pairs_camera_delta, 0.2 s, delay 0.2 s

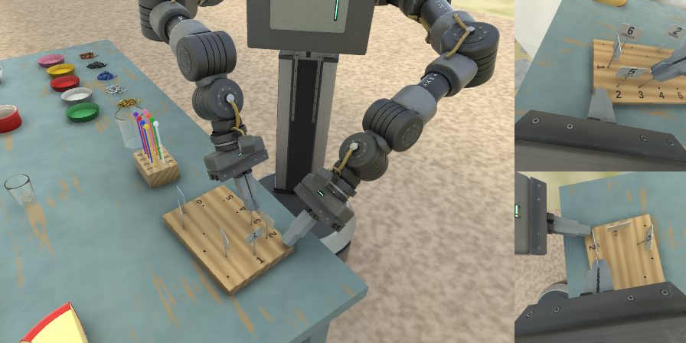R -11 62 723, 29 91 30, -77 40 -50, 1. L 62 129 714, -65 75 13, -48 -54 69, 0. Camera 581, -1 -78 -62

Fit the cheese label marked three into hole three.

R: position x=+0 y=+8 z=+6 rotation rx=+0.1 ry=+0.0 rz=+0.0 grip=-1 | L: position x=+1 y=+3 z=+3 rotation rx=+0.3 ry=+0.3 rz=-0.3
